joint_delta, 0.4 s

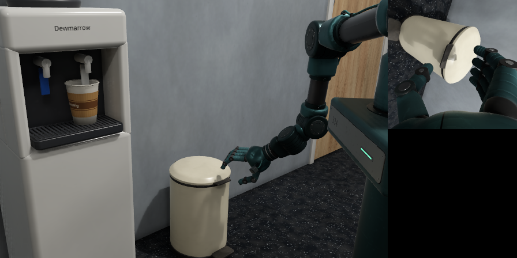R joints 82 95 85 -47 -24 -78, 328 -545 416, 72 -30 -63, 63 -11 77, 72, tips 0 -47 145, 35 44 146, 12 44 146, -12 44 146, -35 44 146. Camera 396 710 990, 6 -95 -31, -100 -7 2

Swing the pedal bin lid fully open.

R475589414483396625501t500500500i500500500m500500500r500500500l500500500
